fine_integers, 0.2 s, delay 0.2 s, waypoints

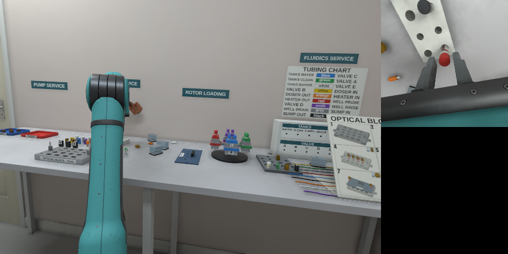R 849 129 91, 0 0 -100, 50 87 0, 30. Base. Camera -320 -126 312, 97 -15 -17, -14 -99 5
84905,12887,9097,-8107,-30302,-6,3005,0,0,0

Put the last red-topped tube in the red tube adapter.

84874,12881,8554,-8114,-30319,-18,3005,2,6,0
